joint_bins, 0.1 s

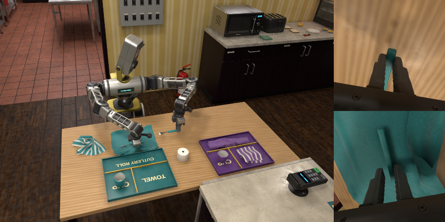R joints 99 -2 -111 44 -50 103 -47, 472 -18 25, -47 0 -88, 88 1 -47, 17. L joints 109 57 -104 99 101 -91 -49, 451 284 57, 0 -1 -100, 100 0 0, 13. Torso joints 289. Base. Camera 1707 -229 1178, -77 26 -58, 29 95 4

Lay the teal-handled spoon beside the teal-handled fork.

129 125 129 121 128 132 125 39 128 126 129 129 129 128 131 20 128 128 128 128
